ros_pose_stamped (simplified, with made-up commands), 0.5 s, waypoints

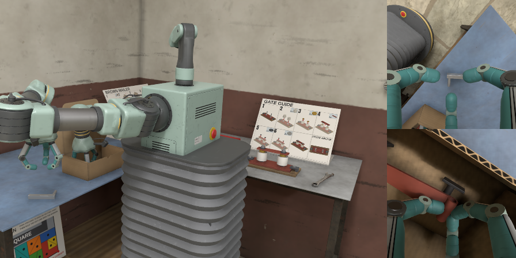R 462 41 19, 0 -13 -99, 1 99 -13, 7, tips 0 -20 132, 5 5 132, -6 5 132. L 328 352 149, -1 0 -100, 33 94 0, 38, tips 0 27 133, 23 -13 133, -23 -14 133. Base. Camera -613 1065 590, 47 -85 -25, -87 -50 6
right_pose: {position: {x: 0.4618, y: 0.0406, z: 0.0186}, orientation: {x: 0.006, y: 0.998, z: -0.063, w: 0.001}}
right_gripper: {position: 0.0070}
right_thumb: {thumb_x: 0.0000, thumb_y: -0.0196, thumb_z: 0.1325}
right_index: {index_x: 0.0046, index_y: 0.0053, index_z: 0.1319}
right_middle: {middle_x: -0.0058, middle_y: 0.0052, middle_z: 0.1321}
left_pose: {position: {x: 0.3280, y: 0.3524, z: 0.1492}, orientation: {x: -0.169, y: -0.986, z: 0.002, w: 0.003}}
left_gripper: {position: 0.0378}
left_thumb: {thumb_x: 0.0000, thumb_y: 0.0267, thumb_z: 0.1330}
left_index: {index_x: 0.0234, index_y: -0.0132, index_z: 0.1330}
left_middle: {middle_x: -0.0234, middle_y: -0.0137, middle_z: 0.1326}
base: {forward: 0.0000, left: 0.0000, turn_left: 0.000}

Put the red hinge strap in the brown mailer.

right_pose: {position: {x: 0.4611, y: 0.0392, z: 0.0186}, orientation: {x: 0.006, y: 0.998, z: -0.063, w: 0.002}}
right_gripper: {position: 0.0085}
right_thumb: {thumb_x: 0.0000, thumb_y: -0.0006, thumb_z: 0.1185}
right_index: {index_x: -0.0154, index_y: -0.0087, index_z: 0.1089}
right_middle: {middle_x: 0.0152, middle_y: -0.0088, middle_z: 0.1091}
left_pose: {position: {x: 0.3277, y: 0.3525, z: 0.1492}, orientation: {x: -0.169, y: -0.986, z: 0.002, w: 0.003}}
left_gripper: {position: 0.0380}
left_thumb: {thumb_x: 0.0000, thumb_y: 0.0258, thumb_z: 0.1329}
left_index: {index_x: 0.0237, index_y: -0.0132, index_z: 0.1331}
left_middle: {middle_x: -0.0232, middle_y: -0.0135, middle_z: 0.1332}
base: {forward: 0.0000, left: 0.0001, turn_left: 0.000}
